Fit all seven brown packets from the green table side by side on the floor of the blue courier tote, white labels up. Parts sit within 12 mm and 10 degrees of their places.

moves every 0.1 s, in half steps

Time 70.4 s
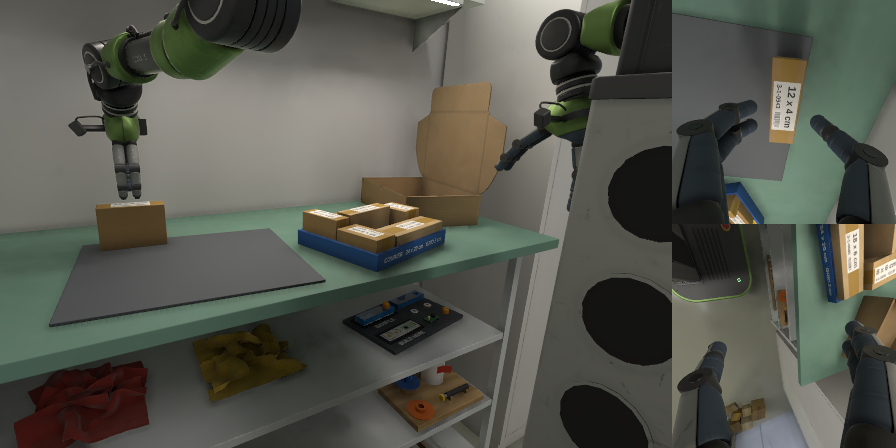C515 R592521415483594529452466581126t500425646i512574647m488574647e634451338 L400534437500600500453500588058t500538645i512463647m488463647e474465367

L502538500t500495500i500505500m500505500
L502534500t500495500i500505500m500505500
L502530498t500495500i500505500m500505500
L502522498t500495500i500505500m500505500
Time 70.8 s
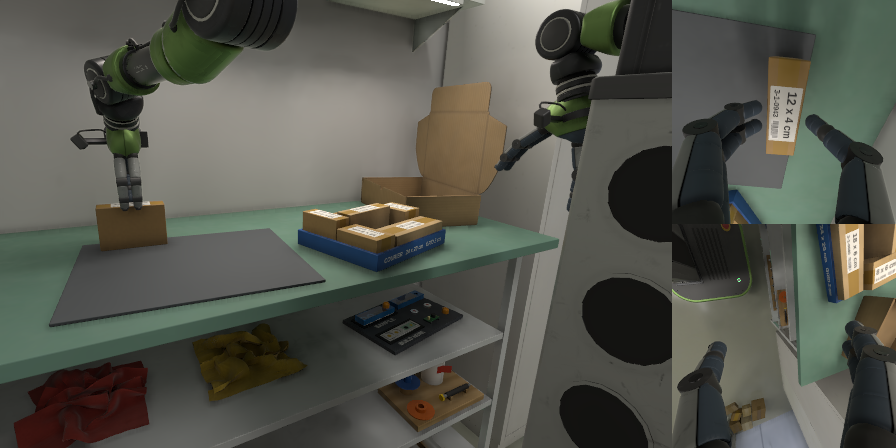C515 R592521415483594529452466581126t500425646i512574647m488574647e634451338 L400540437501600500453500588046t500532646i512469647m488469647e473464367

L502514498t500495500i500505500m500505500
Lt500495500i500505500m500505500
L502502498t500495500i500505500m500505500
Lt500495500i500505500m500505500
Lt500499500i500501500m500501500
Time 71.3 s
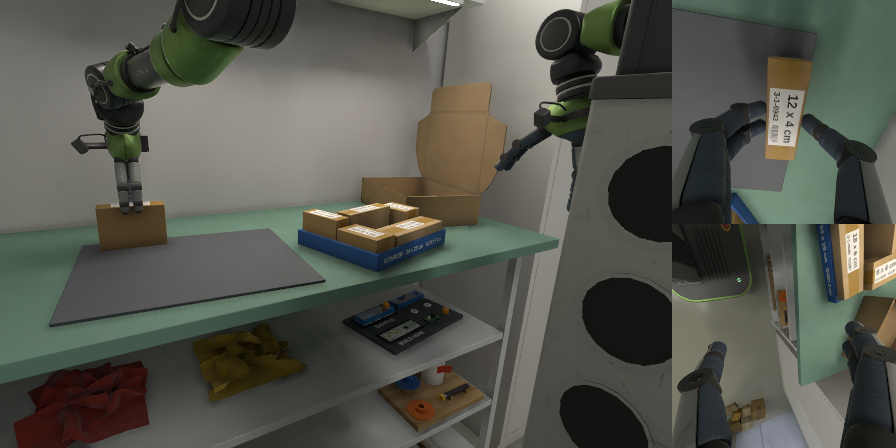C515 R592521415483594529452466581126t500425646i512574647m488574647e634451338 L400541437500600500453500588036t500527646i512474647m488474647e472464368

Lt500496499i500503499m500503499
Lt500493498i500505499m500505499
hold
L502488498t500492498i500505499m500505499
L502472498t500493498
L506442501500506502500
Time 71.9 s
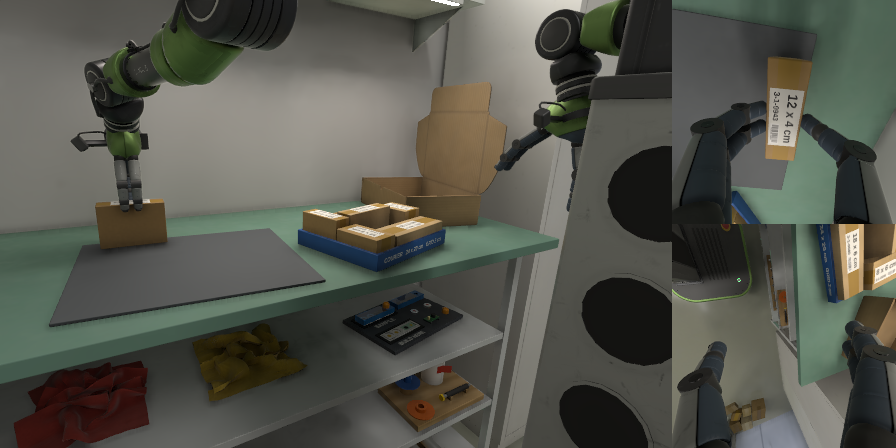C515 R592521415483594529452466581126t500425646i512574647m488574647e634451338 L400539437500600500453500588034t500526645i512474647m488474647e473464367

L512410500502516502500i500506498m500506498
L530386502502540502500
L556378503501572504500
L580392507501600506500
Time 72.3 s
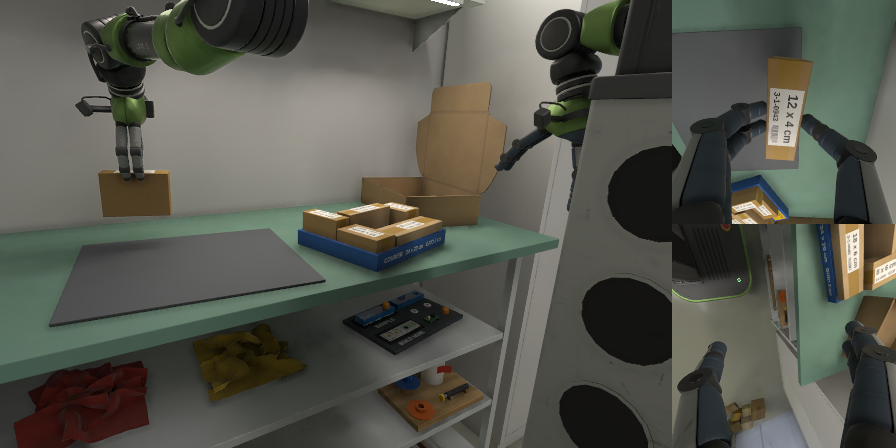C515 R592521415483594529452466581126t500425646i512574647m488574647e634451338 L405523437499600501476499597034t500526645i512475646m488475646e476467365

L594414508503618508500
L599440511504628513500
L599458511506632515500
L601472511509632521500
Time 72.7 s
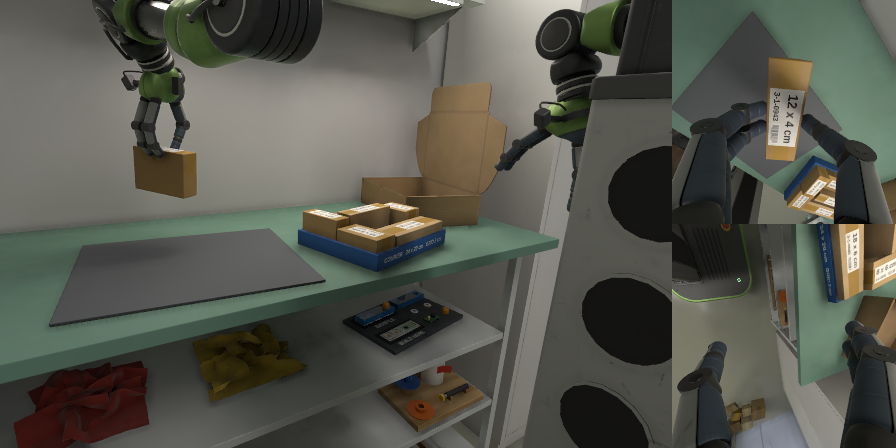C515 R592521415483594529452466581126t500425646i512574647m488574647e634451338 L420513439493600506543498590034t500526645i512475646m488475646e480469363

L602480509511630526500
L602484509512628532500
L602486507513626538500
L600488507514624544500
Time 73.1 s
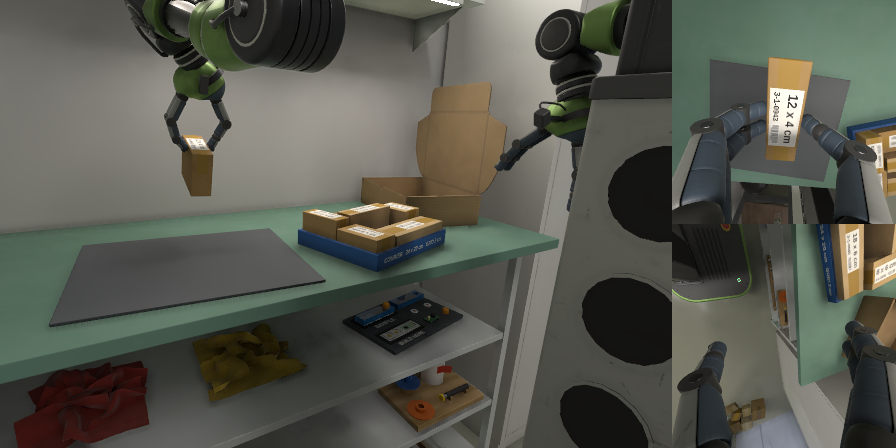C515 R592521415483594529452466581126t500425646i512574647m488574647e634451338 L436510440483596521591508540034t500526645i512475646m488475646e487471361

L600492505514620550500
L598494505513618556500
L598496505512616560500
L600498507508614564500
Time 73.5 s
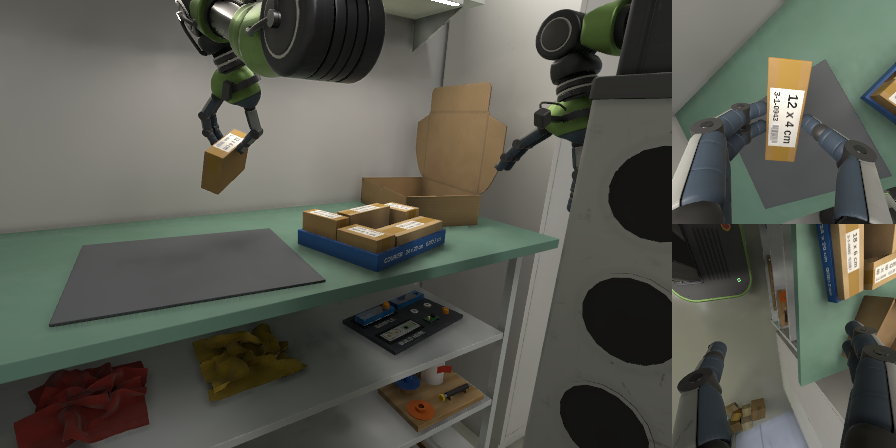C515 R592521415483594529452466581126t500425646i512574647m488574647e634451338 L451510442474587543591537479034t500526645i512475646m488475646e496474354

L600500507501614565500
L602500507496612564500
L602500507489612565500
L602498507483612564500
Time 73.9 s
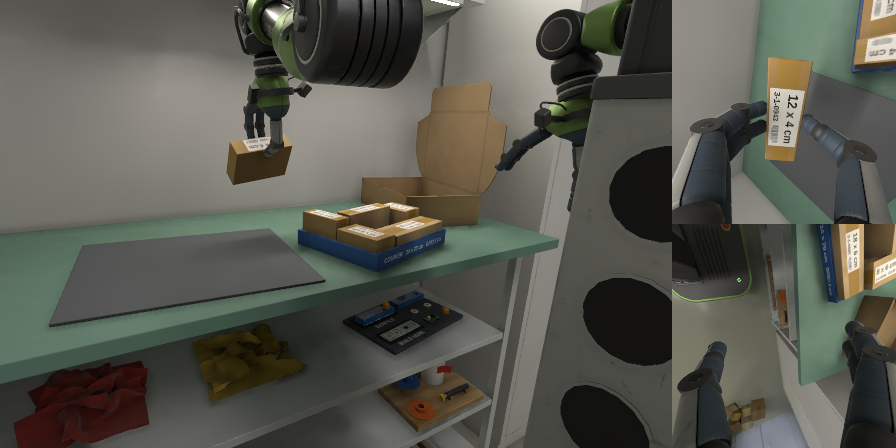C515 R592521415483594529452466581126t500425646i512574647m488574647e634451338 L467510444476578557544561434034t500526645i512475646m488475646e504476347

L602498509477614564500
L599498511472614561500
L599498511468614558500
L597498511463612554500
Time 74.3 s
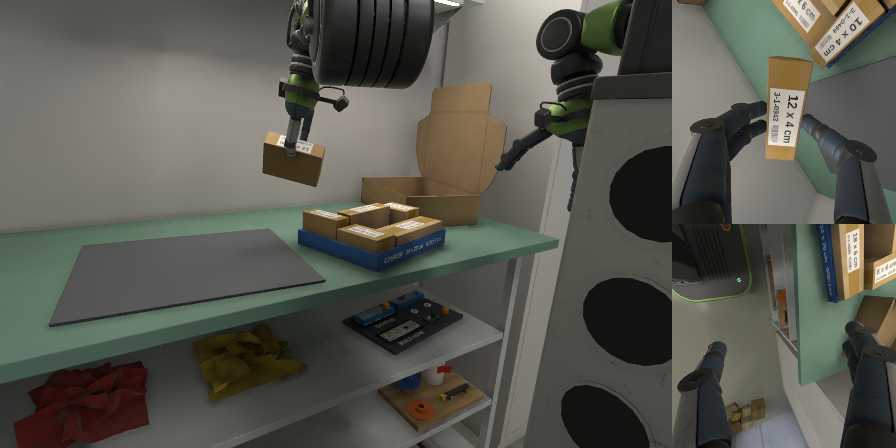C515 R592521415482594529452466581126t500425646i512574647m488574647e634451338 L483510445486580558474553419034t500526645i512475646m488475646e507476344

L595496511457612549500
L593496512453614546500
L593498512452614542500
L593502512453616536500
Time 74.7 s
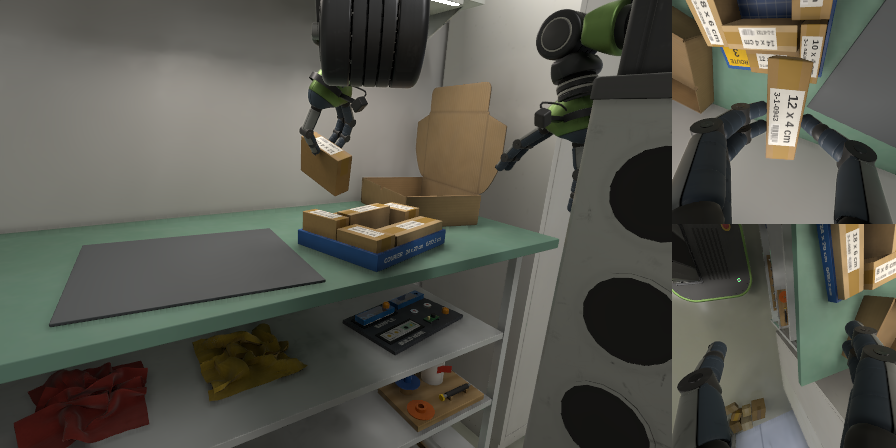C515 R592521415482594529452466581126t500425646i512574647m488574647e634451338 L499510447496591542419521445034t500526645i512475646m488475646e509476349

L593508512453618532500
L593512512456620528500
L593514512460624525500
L591518510465624522500
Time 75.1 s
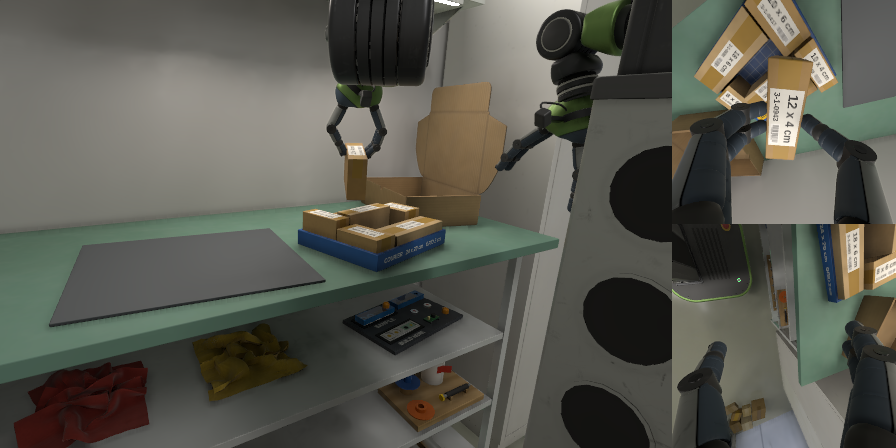C515 R592521415482594529452466581126t500425646i512574647m488574647e634451338 L514512449501598519400500506034t500526645i512475646m488475646e512475355

L589520510469624518500
L582522509474610513500
L566526507479590507500
L544522506483560504500
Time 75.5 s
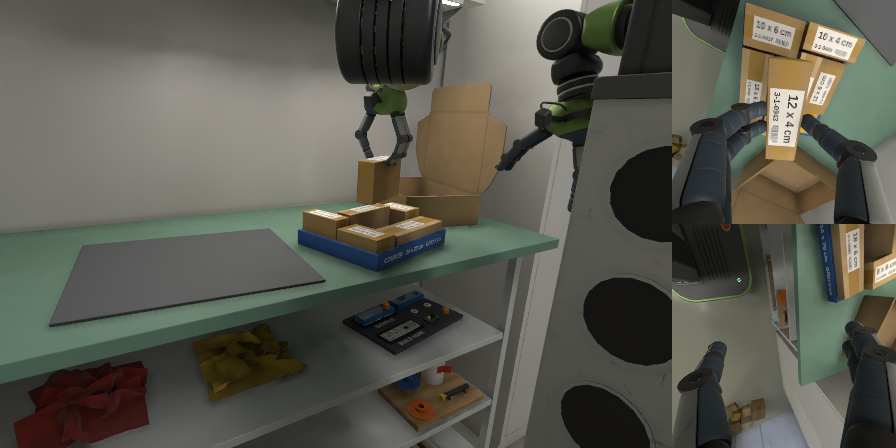C515 R592521415482594529452466581126t500425646i512574647m488574647e634451338 L527516450500600503421498561034t500526645i512475646m488475646e514474356

L524516503490534501500
hold
hold
hold
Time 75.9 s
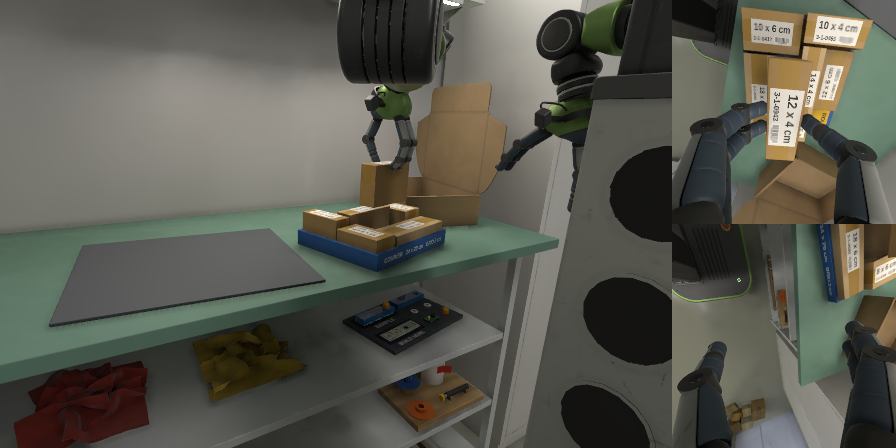C515 R592521415482594529452466581126t500425646i512574647m488574647e634451338 L529518451500600500427500569034t500526645i512475646m488475646e515474357

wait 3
L498498498
L497498496
hold
hold
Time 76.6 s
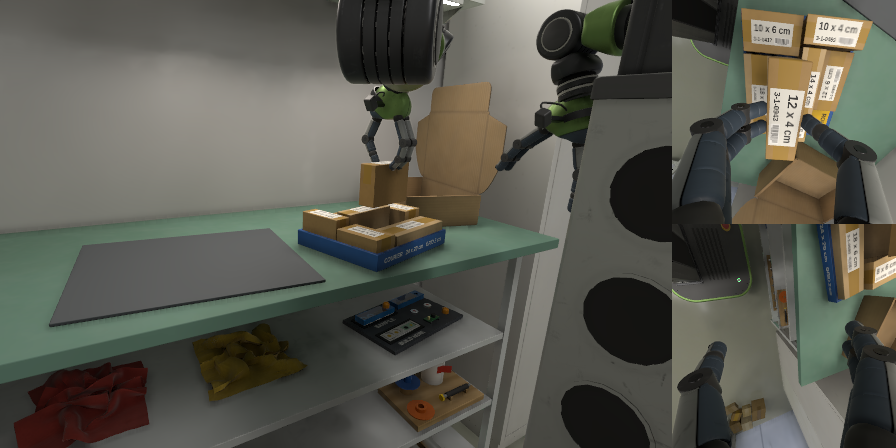C515 R592521415482594529452466581126t500425646i512574647m488574647e634451338 L529517450500600500427500569034t500526645i512475646m488475646e515474357

L498498498500500502500
hold
hold
L500514498
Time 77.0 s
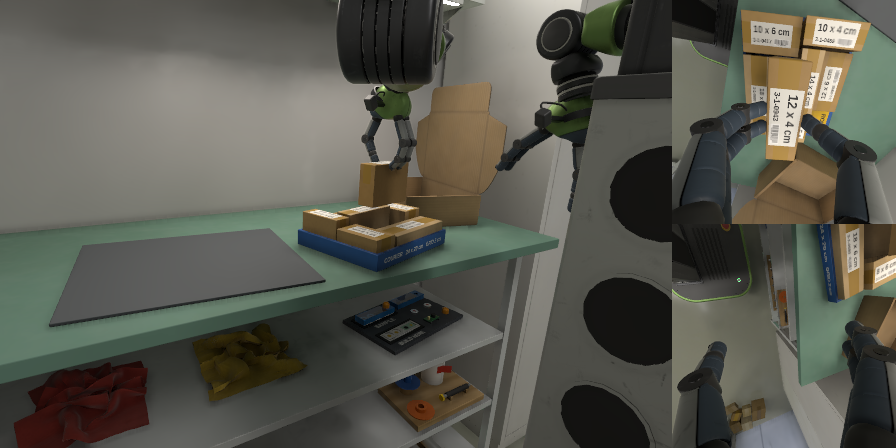C515 R592521415482594529452466581126t500425646i512574647m488574647e634451338 L529518450500600500427500569034t500526645i512475646m488475646e515474357

L502530498
L502546498502500498500
L500552500
L500556502
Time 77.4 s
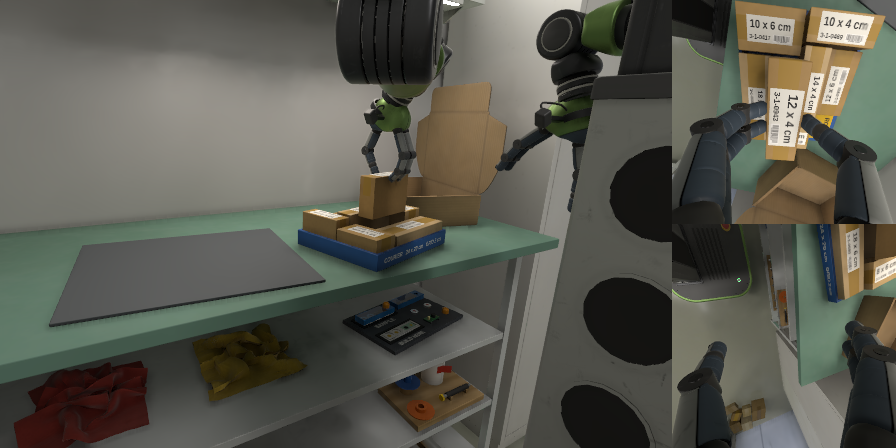C515 R592521415482594529452466581126t500425646i512574647m488574647e634451338 L529525450500600500427500569034t500526645i512475646m488475646e515474356

L498558502500500500500
L498558500
L500556498
L501548496
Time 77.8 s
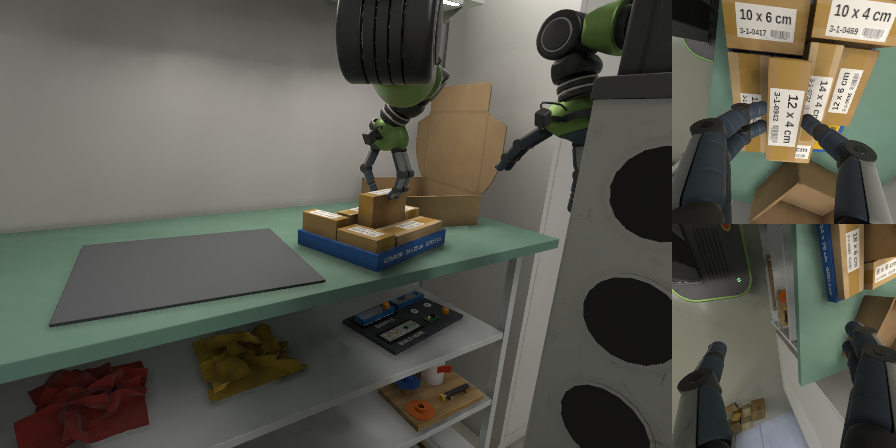C515 R592521415482594529452466581126t500425646i512574647m488574647e634451338 L529534451500600500427500569034t500526645i512475646m488475646e515474357

L501540496
L500532498
L500524498
L500514500
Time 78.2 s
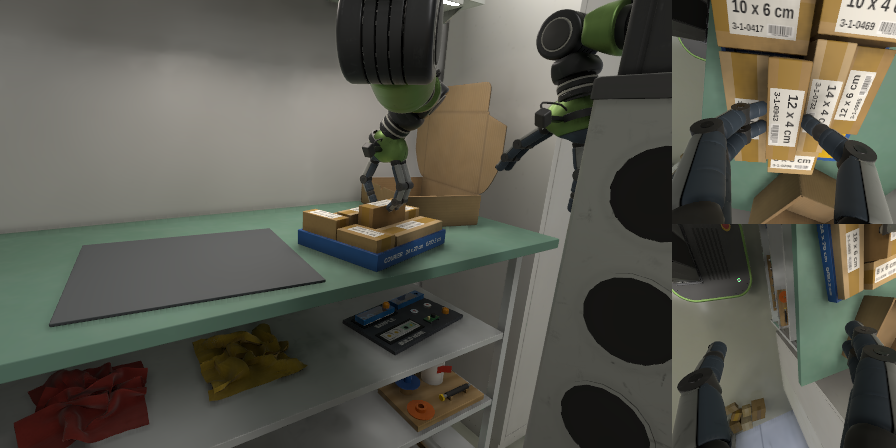C515 R592521415482594529452466581126t500425646i512574647m488574647e634451338 L529540450500600500427500568034t500526645i512475646m488475646e515474357

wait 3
L500498498
hold
L500500498t500496500i500502500m500502500
Lt500501500i500501500m500501500
